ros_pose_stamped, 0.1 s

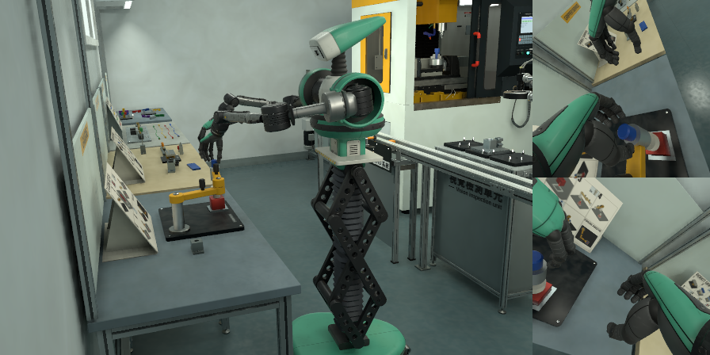R 482 -386 272, 0 -1 -100, 100 -1 0, 51, tips 15 14 124, 21 79 126, 4 80 125, -12 80 122, -28 82 110. L 489 -214 241, 2 -1 -100, -46 89 -2, 44, tips 14 -17 124, 21 -76 125, 4 -76 125, -13 -76 122, -28 -78 109. Base. Camera 673 1885 717, -18 -95 -26, -98 20 -5
right_pose: {position: {x: 0.4815, y: -0.3863, z: 0.2718}, orientation: {x: 0.709, y: 0.705, z: -0.001, w: 0.002}}
right_gripper: {position: 0.0506}
right_thumb: {thumb_x: 0.0150, thumb_y: 0.0139, thumb_z: 0.1243}
right_index: {index_x: 0.0211, index_y: 0.0793, index_z: 0.1255}
right_middle: {middle_x: 0.0036, middle_y: 0.0797, middle_z: 0.1250}
right_ring: {ring_x: -0.0124, ring_y: 0.0796, ring_z: 0.1217}
right_little: {little_x: -0.0280, little_y: 0.0816, little_z: 0.1096}
left_pose: {position: {x: 0.4890, y: -0.2139, z: 0.2413}, orientation: {x: -0.238, y: 0.971, z: -0.009, w: 0.008}}
left_gripper: {position: 0.0440}
left_thumb: {thumb_x: 0.0144, thumb_y: -0.0174, thumb_z: 0.1239}
left_index: {index_x: 0.0213, index_y: -0.0764, index_z: 0.1252}
left_middle: {middle_x: 0.0039, middle_y: -0.0765, middle_z: 0.1252}
left_ring: {ring_x: -0.0125, ring_y: -0.0762, ring_z: 0.1221}
left_little: {little_x: -0.0276, little_y: -0.0780, little_z: 0.1092}
base: {forward: 0.0000, left: 0.0000, turn_left: 0.000}

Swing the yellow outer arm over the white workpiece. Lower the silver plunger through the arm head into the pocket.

right_pose: {position: {x: 0.4814, y: -0.3862, z: 0.2716}, orientation: {x: 0.709, y: 0.705, z: -0.001, w: 0.003}}
right_gripper: {position: 0.0507}
right_thumb: {thumb_x: 0.0149, thumb_y: 0.0138, thumb_z: 0.1242}
right_index: {index_x: 0.0204, index_y: 0.0797, index_z: 0.1255}
right_middle: {middle_x: 0.0037, middle_y: 0.0797, middle_z: 0.1250}
right_ring: {ring_x: -0.0124, ring_y: 0.0798, ring_z: 0.1217}
right_little: {little_x: -0.0279, little_y: 0.0816, little_z: 0.1096}
left_pose: {position: {x: 0.4828, y: -0.1990, z: 0.2662}, orientation: {x: -0.244, y: 0.970, z: -0.007, w: 0.006}}
left_gripper: {position: 0.0447}
left_thumb: {thumb_x: 0.0145, thumb_y: -0.0177, thumb_z: 0.1240}
left_index: {index_x: 0.0212, index_y: -0.0771, index_z: 0.1247}
left_middle: {middle_x: 0.0043, middle_y: -0.0762, middle_z: 0.1255}
left_ring: {ring_x: -0.0125, ring_y: -0.0757, ring_z: 0.1220}
left_little: {little_x: -0.0276, little_y: -0.0785, little_z: 0.1091}
base: {forward: 0.0000, left: 0.0001, turn_left: 0.000}
